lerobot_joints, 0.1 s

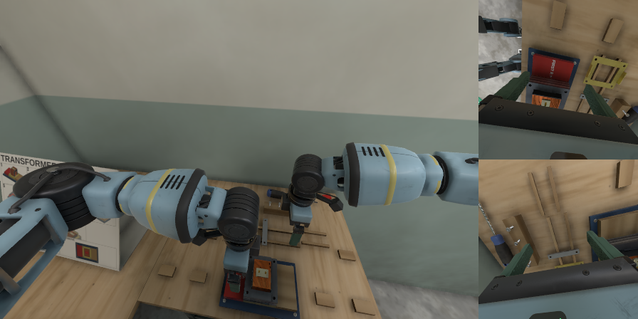R joints 117 36 -110 105 89 -73 -12, 474 -163 86, 0 -1 -100, -99 16 0, 106. L joints 105 14 -96 112 80 -86 -1, 365 0 92, 1 0 -100, 99 -16 1, 106. Torso joints 441. Head 0 38. Camera 181 0 565, 79 0 -62, 0 -100 0
{"right_j1.pos": 117.1, "right_j2.pos": 35.6, "right_j3.pos": -109.9, "right_j4.pos": 104.8, "right_j5.pos": 89.0, "right_j6.pos": -72.9, "right_j7.pos": -11.8, "right_grip.pos": 97, "left_j1.pos": 104.9, "left_j2.pos": 14.4, "left_j3.pos": -95.8, "left_j4.pos": 112.1, "left_j5.pos": 79.8, "left_j6.pos": -85.9, "left_j7.pos": -1.0, "left_grip.pos": 97, "t1.pos": 440.6, "pan.pos": 0.0, "tilt.pos": 38.1}

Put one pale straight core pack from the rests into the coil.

{"right_j1.pos": 115.2, "right_j2.pos": 30.8, "right_j3.pos": -109.2, "right_j4.pos": 101.5, "right_j5.pos": 88.4, "right_j6.pos": -72.6, "right_j7.pos": -10.0, "right_grip.pos": 97, "left_j1.pos": 105.2, "left_j2.pos": 18.2, "left_j3.pos": -95.1, "left_j4.pos": 107.7, "left_j5.pos": 80.7, "left_j6.pos": -85.4, "left_j7.pos": -9.1, "left_grip.pos": 97, "t1.pos": 440.6, "pan.pos": 0.0, "tilt.pos": 38.1}
